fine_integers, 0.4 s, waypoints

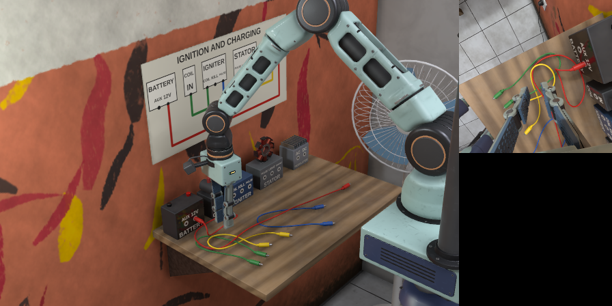R 514 147 92, 1 -1 -100, 98 -18 1, 26. Base. Camera -481 1093 986, 63 -62 -46, -72 -70 -5
51425,14653,9241,24035,20105,8,2590,0,0,0

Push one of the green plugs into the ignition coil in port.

46607,14933,9111,13589,28292,26,2592,13,1,-1
